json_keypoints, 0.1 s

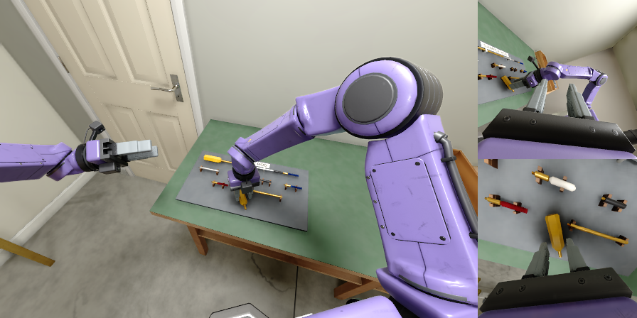R 487 -109 54, 0 0 -100, 2 -100 0, 35. L 522 133 297, 0 -100 0, -50 0 87, 39. Base. Head -12 47. Camera 128 -16 638, 67 -14 -73, -21 -98 0
{"right": {"points": [487.5, -108.7, 173.8, 486.7, -81.0, 53.7, 487.9, -136.5, 53.8]}, "left": {"points": [521.3, 253.0, 297.1, 506.8, 132.8, 322.4, 536.5, 133.1, 270.9]}, "base": [0.0, 0.0, 0.000], "head": [-0.211, 0.819]}

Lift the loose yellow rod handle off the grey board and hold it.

{"right": {"points": [488.4, -108.8, 151.4, 487.7, -81.2, 31.4, 488.9, -136.6, 31.4]}, "left": {"points": [521.6, 252.9, 297.0, 507.1, 132.7, 322.3, 536.8, 133.0, 270.8]}, "base": [-0.1, 0.0, 0.000]}
